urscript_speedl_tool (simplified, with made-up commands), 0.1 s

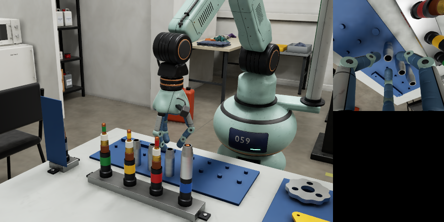R 17 361 814, 0 100 0, -99 0 16, 35, tips 0 -25 146, 23 13 147, -22 13 147. Base. Camera 469, 1 32 95, 100 -2 0

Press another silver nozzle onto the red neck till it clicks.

speedl(in_tool([0.000, 0.000, 0.000, 0.00, 0.00, 0.00]), a=5)
rq_move(192)
set_thumb([0.000, 0.000, 0.000])
set_index([0.000, 0.000, 0.000])
set_middle([0.000, 0.000, 0.000])
set_base([0.000, 0.000, 0.00])
